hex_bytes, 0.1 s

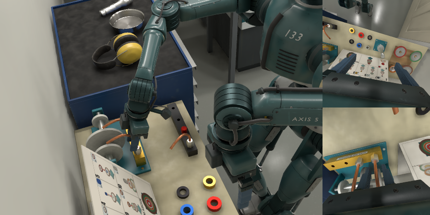R -177 895 730, -26 96 -8, 29 0 -96, 30. L 74 658 429, 0 100 0, 33 0 -94, 110. Base. Camera 997, -7 71 70, 100 10 0

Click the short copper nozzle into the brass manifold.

8128037E9800800800B95800800800800800800000800800800
